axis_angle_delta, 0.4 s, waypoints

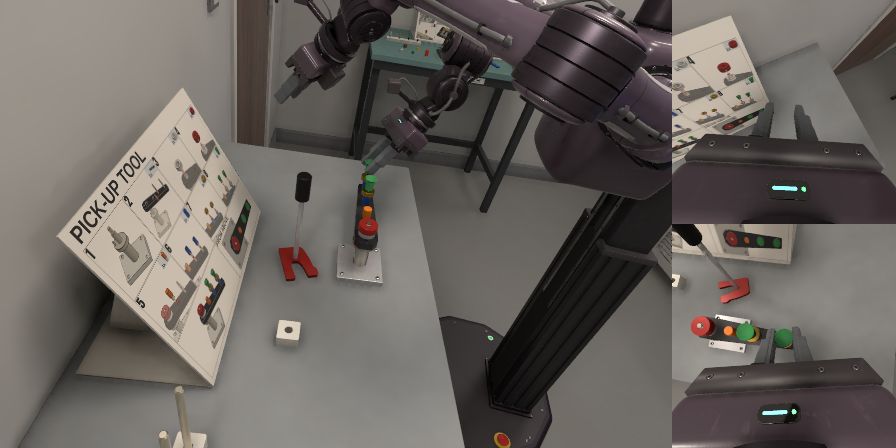R 476 92 147, 53 23 -81, 39 -92 0, 23. L 649 142 282, 57 -21 -79, -35 -94 0, 30. Base. Camera 458 871 584, 7 -78 -62, -97 -20 14

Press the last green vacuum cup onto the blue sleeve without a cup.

right position: 0.0 0.0 -0.8; rotation: -0.38 -0.89 -0.26 0.1; gripper: 0.0
left position: 0.0 0.0 0.0; rotation: 0.95 -0.30 -0.07 0.1
base: 0.0 0.0 0.0
